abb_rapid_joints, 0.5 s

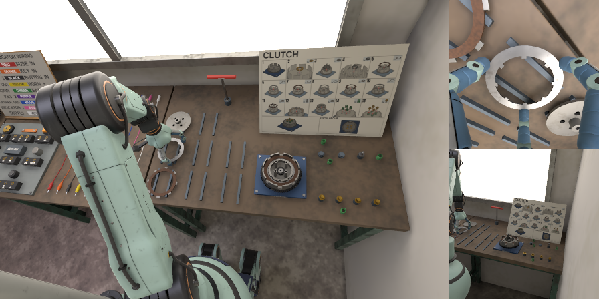R joints -25 32 106 -7 34 17, 415 212 20, 0 0 -100, 97 24 0, 102, tips 0 -58 147, 52 29 147, -52 30 146. Torso joints 236. Base. Camera 21 -212 810, 45 23 -87, 15 -97 -18
MoveAbsJ [-25.5,31.9,105.8,-7.0,33.6,17.2], vmax, fine, tool0;
g_MoveTo 102.4;
Set_thumb [0.0,-58.3,146.7];
Set_index [51.5,29.4,146.9];
Set_middle [-51.9,29.9,146.5];
Set_torso [235.8];
Set_base [0.0,0.0,0.0];

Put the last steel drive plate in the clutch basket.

MoveAbsJ [-18.5,21.0,112.7,-4.8,37.3,8.2], vmax, fine, tool0;
g_MoveTo 87.5;
Set_thumb [0.0,-50.8,146.7];
Set_index [40.7,23.8,146.9];
Set_middle [-40.4,24.0,146.5];
Set_base [0.0,-0.1,0.0];
